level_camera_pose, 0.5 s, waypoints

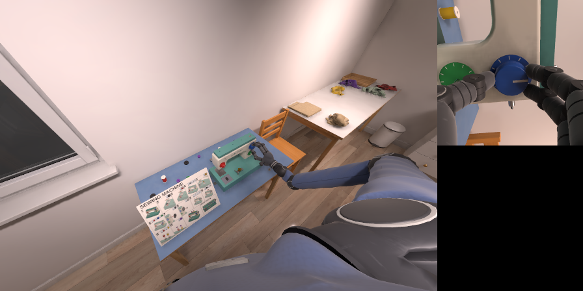R 265 801 768, -57 -1 82, 13 -99 8, 38, tips 0 -31 176, 15 29 178, -15 30 178. Base. Head -20 45. Camera 1745, 0 71 70, 100 0 0
R566700442443499582513401508038t500500500i500500500m500500500 B500500500 E500500

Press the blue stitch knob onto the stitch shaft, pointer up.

R571700435442499582513401509059t500489500i500512500m500512500 E503499
